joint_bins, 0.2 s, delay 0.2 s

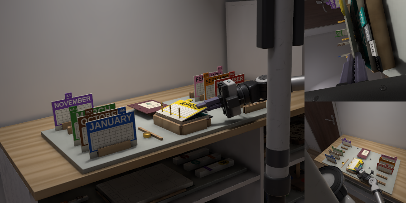R joints 83 63 -127 130 125 -28 2, 518 205 76, 4 98 -19, 6 -19 -98, 2. Torso joints 686. Base. Camera -604 544 418, 95 -16 -26, -18 -98 -8

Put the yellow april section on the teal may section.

128 128 128 128 128 128 128 31 128 128 128 128
